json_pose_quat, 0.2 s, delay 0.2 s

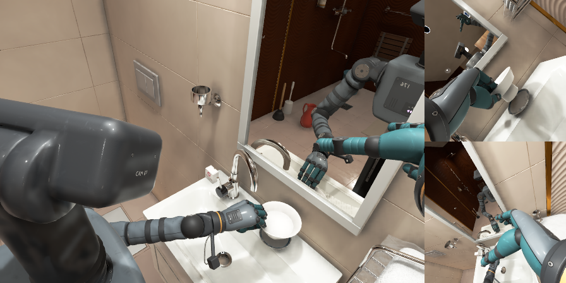R 385 -138 1438, 25 85 -46, 95 -32 -7, 96, tips 15 -12 123, 21 106 124, 4 106 125, -13 107 122, -28 104 102. L 512 62 939, 70 -10 -71, -61 43 -67, 0, tips 16 -40 124, 22 -54 126, 3 -54 126, -13 -58 121, -27 -49 110. Camera 74 -224 1627, 51 61 -60, 78 -63 3
{"right": {"position": [0.385, -0.138, 1.438], "rotation": [0.328, -0.703, -0.484, -0.405], "gripper": 0.096, "thumb": [0.015, -0.012, 0.123], "index": [0.021, 0.106, 0.124], "middle": [0.004, 0.106, 0.125], "ring": [-0.013, 0.107, 0.122], "little": [-0.028, 0.104, 0.102]}, "left": {"position": [0.512, 0.062, 0.939], "rotation": [0.297, -0.477, 0.791, -0.242], "gripper": 0.000, "thumb": [0.016, -0.040, 0.124], "index": [0.022, -0.054, 0.126], "middle": [0.003, -0.054, 0.126], "ring": [-0.013, -0.058, 0.121], "little": [-0.027, -0.049, 0.110]}}

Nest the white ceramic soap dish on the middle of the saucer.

{"left": {"position": [0.513, 0.063, 0.936], "rotation": [0.298, -0.477, 0.790, -0.244], "thumb": [0.019, -0.073, 0.106], "index": [0.019, -0.030, 0.114], "middle": [0.005, -0.042, 0.120], "ring": [-0.012, -0.054, 0.120]}}
